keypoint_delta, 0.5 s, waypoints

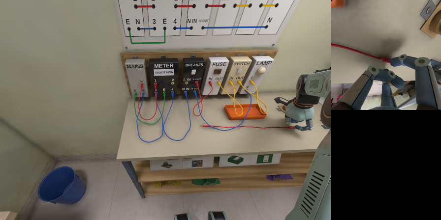R 613 514 396, 33 94 -1, 94 -33 -3, 28, tips 0 29 102, 17 9 132, -16 9 133. Base. Camera 535, 0 72 70, 100 0 0

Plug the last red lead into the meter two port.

R499521500501501500501501500t500500499i500500500m500500500
